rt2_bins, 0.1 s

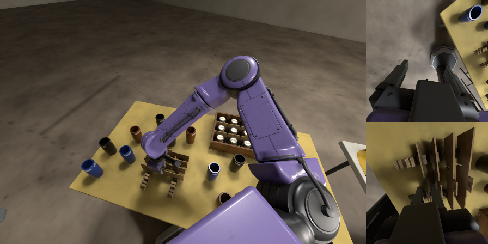R 396 -76 82, 0 0 -100, 70 -71 0, 24. L 379 377 302, 0 0 -100, 0 -100 0, 94. Base. Head -29 49. Camera 118 -38 701, 58 -32 -75, -48 -87 0

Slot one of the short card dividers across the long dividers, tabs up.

0 128 128 128 128 128 128 255 128 128 128 128 128 128 0 128 128 128 128 128
